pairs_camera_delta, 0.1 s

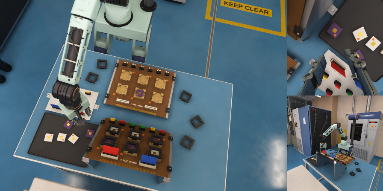R -270 95 1005, -7 39 92, -73 61 -31, 49. Base. Camera 1918, 7 -40 -91

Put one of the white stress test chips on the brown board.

position x=-30 y=+52 z=-13 rotation rx=-0.2 ry=-4.3 rz=-9.1 | base forward=+0 left=+0 turn_left=+0.0
